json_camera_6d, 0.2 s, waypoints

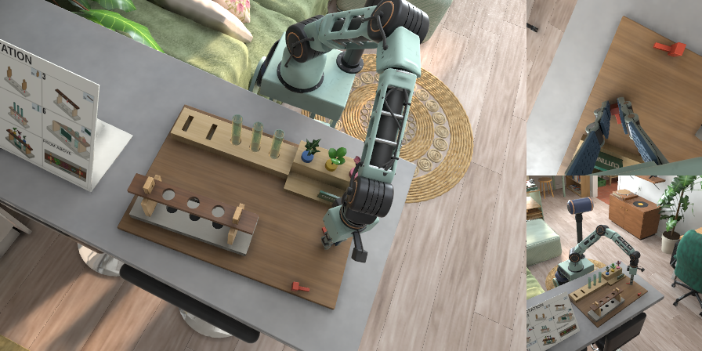R 171 161 987, -9 44 89, -93 28 -23, 17. Base. Camera 974, 10 -44 -89
{"arm": {"position": [0.171, 0.161, 0.987], "rotation": [0.349, 0.856, -0.381, -0.932, 0.276, -0.234], "gripper": 0.017}, "base": [0.000, 0.000, 0.000]}

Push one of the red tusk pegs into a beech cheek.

{"arm": {"position": [0.169, 0.150, 0.966], "rotation": [0.373, 0.849, -0.374, -0.923, 0.298, -0.243], "gripper": 0.000}, "base": [0.000, 0.000, 0.000]}
